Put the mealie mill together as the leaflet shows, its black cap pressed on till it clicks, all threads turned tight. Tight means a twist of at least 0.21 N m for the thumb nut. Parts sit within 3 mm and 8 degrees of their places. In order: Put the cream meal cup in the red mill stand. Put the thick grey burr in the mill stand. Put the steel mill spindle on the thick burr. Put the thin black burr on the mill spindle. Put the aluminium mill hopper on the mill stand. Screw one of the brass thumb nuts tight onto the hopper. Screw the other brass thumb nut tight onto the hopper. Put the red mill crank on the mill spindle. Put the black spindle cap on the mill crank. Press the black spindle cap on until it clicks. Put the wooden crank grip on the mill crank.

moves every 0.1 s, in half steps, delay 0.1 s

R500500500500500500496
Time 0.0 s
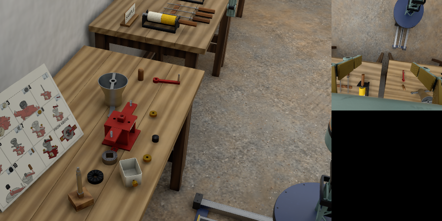C538 R583691680500600500471500404176e640516630

R494504486500502500500
R484510465500504500489
R471518438502508501500
R461524418501512503492
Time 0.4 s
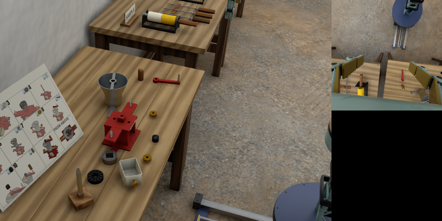C538 R581692676500600500468500405165e638516628

R455528403501514503500
R454530401500514504492
R453530398498512504500
R455528399498512504492
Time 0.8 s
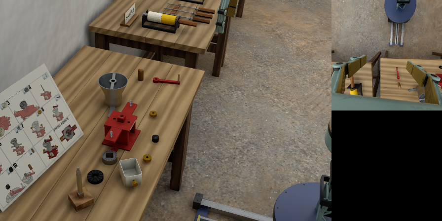C538 R571698656499600502459502409151e630516619

R452530400498514504500
R453530398498514504492
R455530399497512505500
R455530399497512505492
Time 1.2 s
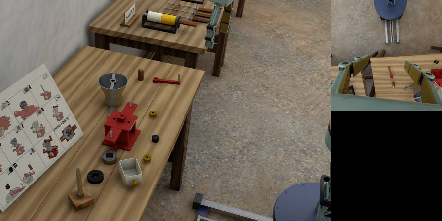C538 R561704635498600504450502413136e621519609

R453530398497514505500
R451530397498514504493
R453530398498514504500
R452530400498512504492
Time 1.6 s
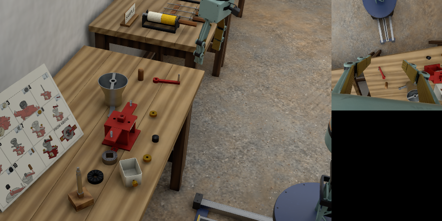C538 R551711614496600505441502419122e611523597

R452532400497512505500
R453530398497512505492
R453530398498514504500
R452530400498514504492
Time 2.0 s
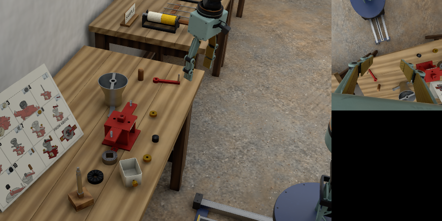C538 R542716595495600506435502424107e601528583

R453530398498514504500
R453530398498512504493
R453530398498512504500
R452532400498514504492
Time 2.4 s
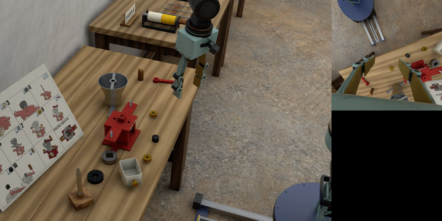C538 R530723571495600508426502433092e593535568

R452530400499514506500
R451532397499512506492
R453530398500512504500
R452530400498514504492
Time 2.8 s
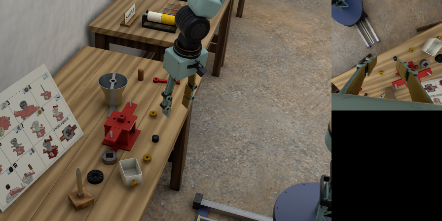C538 R520730550494599510420501440077e586543553

R452532400498514504500
R454530401500512504492
R453530398500512504500
R453530398500514504493
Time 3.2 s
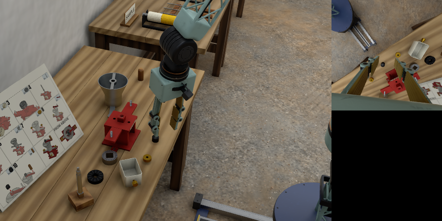C538 R510736529494599513414502449062e580554538

R451532402500514504500
R452530400500512504492
R452530400500512504500
R452530400500512504495
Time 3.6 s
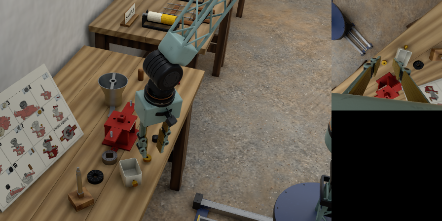C538 R500742508495599515409502458048e575566524

R455530410500512504500
R463524426498510504500
R473516446497506505500
R481510466497504505500
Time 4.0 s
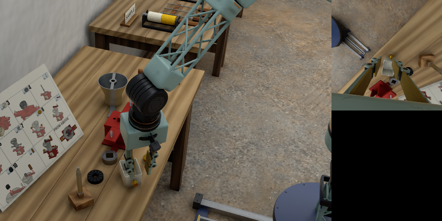C538 R491747490496598517406502466043e572580512

R489506481
R493504492
R497500496
hold
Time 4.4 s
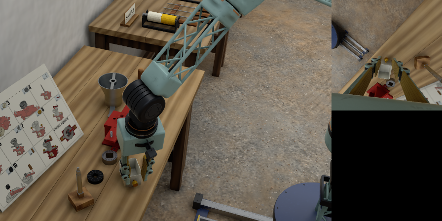C538 R489749486495598516405500468043e571584509

R500500500
hold
hold
R501512503
R501528507
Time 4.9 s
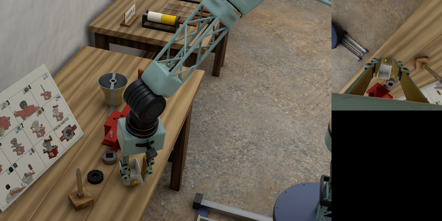C538 R489749486494599516405500467043e571584509

R500544509
R497550510
R498548508
R496542507
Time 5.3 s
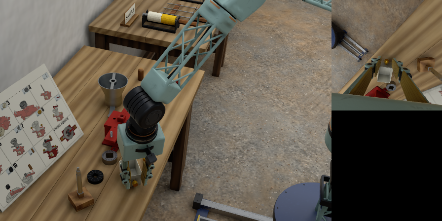C538 R489756488495599516405500467043e569589509

R498526504
hold
hold
R500498500500500500465
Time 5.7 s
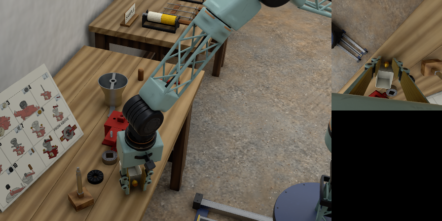C538 R489763489495599516405500467043e567593508

hold
hold
hold
hold
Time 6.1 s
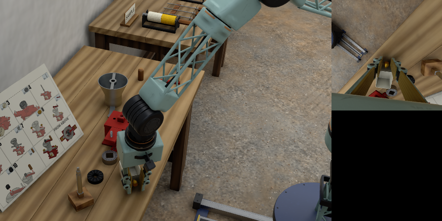C538 R489763489495599516405500468025e567593508

hold
hold
hold
R506478505500496500500
R512460517498490499500
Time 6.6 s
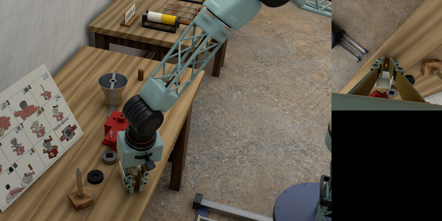C538 R489763489495599516406500467016e567593508

R524458550496474498500
R532476583494458495500
R540488603492450494500
R541486606493448492500
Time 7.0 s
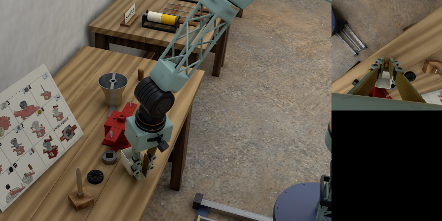C538 R495756501491599511416499446016e570581516

R540488603496450491500
R540488603498450490500
R538488602498450490500
R537488599498452490500
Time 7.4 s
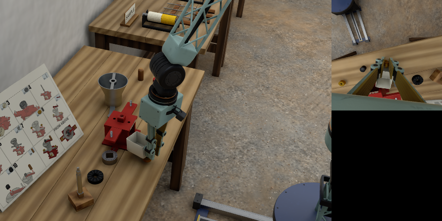C538 R504753523492600503442498419016e570570533

R535492587500458491500
R528494573502464492500
R519502547503476495500
R510512525502488496500
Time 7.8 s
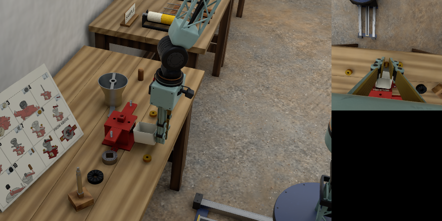C538 R510752540496600500468499405016e570564548

R503514508
R499510502503498499500
hold
hold
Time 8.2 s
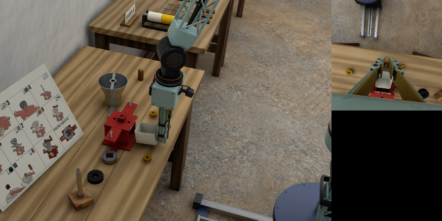C538 R511754542498600501471500404016e569566550

hold
R485500504
R469504509
R458506512
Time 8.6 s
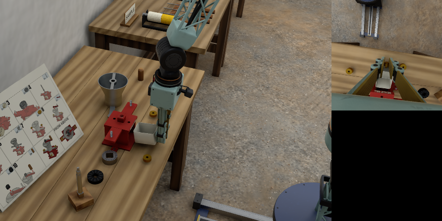C538 R509754542498600501471500404016e568567550

R456506512499500502500
R456508512501500507500
R456510512503500513500
R461512512504500515500
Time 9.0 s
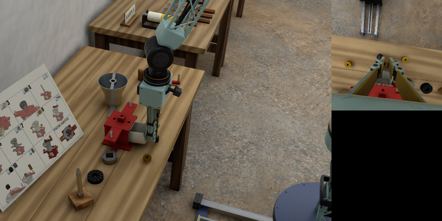C538 R500756545497600501471500404016e565571552

R465512512504500518500
R464512509505500516500
R465510507504500513500
R471510508503500508500
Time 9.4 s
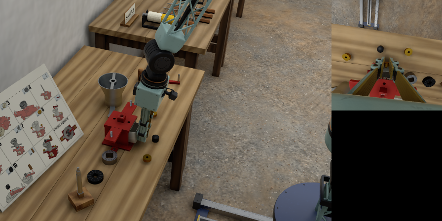C538 R492759547487599504471500404016e564574552

R479506507501500507500
R485502504
R492500503
R496500503
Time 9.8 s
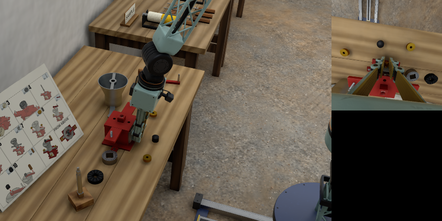C538 R488760548484599504471499404016e563576553

R499500502502500501500
hold
hold
R496500500
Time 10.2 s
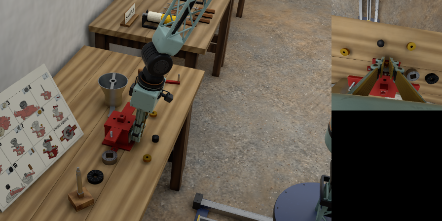C538 R488760549484599505471500404016e562576552

R493504501500500500510
R496504500500500500509
hold
hold
